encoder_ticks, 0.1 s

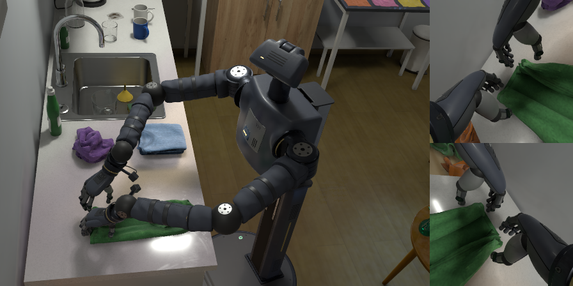R joints 76 22 -87 77 51 -58 48, 667 -51 47, 0 0 -100, 96 27 0, 57, tips 15 11 124, 21 83 126, 4 83 125, -13 83 122, -28 85 109. L joints 81 21 -94 61 89 -43 -5, 690 58 43, 0 0 -100, -72 70 -1, 57, tips 15 -11 125, 21 -83 125, 4 -83 125, -13 -83 122, -28 -85 110. Torso joints 755. Base. Camera 917 1126 1434, -37 -65 -66, -91 41 11
2914,2304,1063,2921,2631,1391,2590,57,15,11,124,21,83,126,4,83,125,-13,83,122,-28,85,109,2968,2290,982,2745,3059,1563,1991,57,15,-11,125,21,-83,125,4,-83,125,-13,-83,122,-28,-85,110,755,0,0,2048

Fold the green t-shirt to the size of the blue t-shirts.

2914,2306,1064,2926,2631,1390,2590,58,15,10,124,21,83,125,4,83,125,-13,84,122,-28,85,109,2968,2290,982,2745,3059,1563,1991,57,15,-11,125,21,-83,125,4,-83,125,-13,-83,122,-28,-85,110,755,0,0,2048
